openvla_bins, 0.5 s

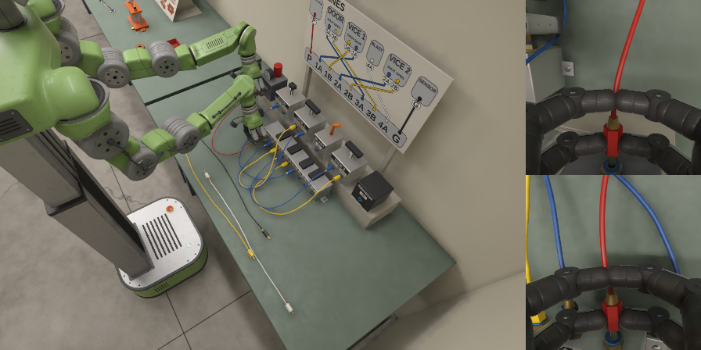R -25 -140 1293, 17 73 67, -50 -52 69, 0, tips 18 -8 130, 18 2 130, -18 11 130, -18 -13 129. L -34 -335 1313, 14 74 66, -50 -52 69, 0, tips 19 7 131, 18 -5 131, -18 -12 130, -18 12 130. Base. Camera 1049, 2 -54 -84

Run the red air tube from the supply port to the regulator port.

140 122 132 128 128 128 0 128 128 128 128 128 128 128 128 128 128 128 128 139 121 131 128 128 128 0 128 128 128 128 128 128 128 128 128 128 128 128 128 128 128
